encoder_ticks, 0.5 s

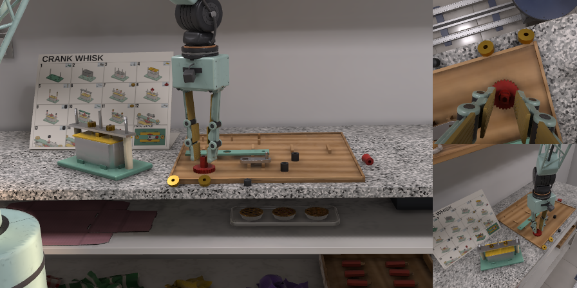R joints 84 27 121 0 32 160, 95 -614 59, 0 1 -100, 90 45 0, 34. Torso joints 49. Base. Camera -1131 209 492, 79 -55 -27, -58 -81 -3
3002,2356,3428,2046,2414,3867,34,49,0,0,2048

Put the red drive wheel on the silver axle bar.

3004,2354,3434,2050,2405,3861,0,49,0,0,2048
